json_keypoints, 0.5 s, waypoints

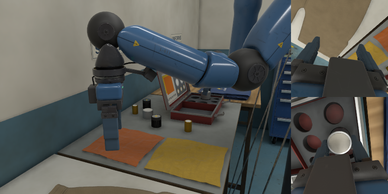R 100 -606 79, 19 -13 -97, -56 -83 0, 57. L 600 260 233, 0 0 -100, 0 -100 0, 94. Base. Camera 550 738 457, -5 -96 -28, -100 6 -3
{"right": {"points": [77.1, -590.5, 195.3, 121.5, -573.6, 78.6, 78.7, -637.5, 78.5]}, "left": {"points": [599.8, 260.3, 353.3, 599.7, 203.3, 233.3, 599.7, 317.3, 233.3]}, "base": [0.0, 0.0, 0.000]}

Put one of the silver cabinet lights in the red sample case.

{"right": {"points": [78.4, -591.3, 183.0, 120.5, -576.7, 66.1, 80.5, -635.3, 65.9]}, "left": {"points": [599.8, 260.3, 353.2, 599.7, 203.3, 233.1, 599.7, 317.3, 233.2]}, "base": [-0.7, 0.2, 0.000]}
